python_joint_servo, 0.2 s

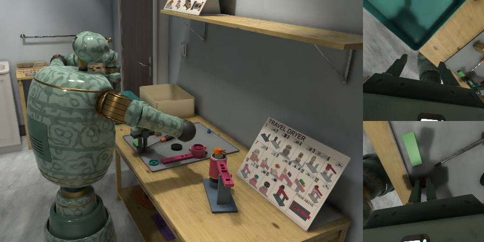R joints 72 29 -86 126 103 -117 62, 344 -80 27, 0 0 -100, 95 -31 0, 13. L joints 107 64 -86 116 139 -121 105, 439 301 210, 0 0 -100, 19 -98 0, 80. Torso joints 274. Base. Camera -628 -1230 792, 68 63 -38, 68 -73 3
right.servo_j([1.264, 0.514, -1.509, 2.193, 1.806, -2.048, 1.077])
right.gripper.move(0.013)
left.servo_j([1.871, 1.123, -1.496, 2.031, 2.429, -2.118, 1.835])
left.gripper.move(0.080)
torso.move(0.274)
base.move(0.000, 0.000, 0.000)

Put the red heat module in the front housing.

right.servo_j([1.310, 0.580, -1.493, 2.242, 1.858, -2.052, 1.080])
right.gripper.move(0.008)
left.servo_j([1.872, 1.122, -1.497, 2.032, 2.429, -2.118, 1.836])
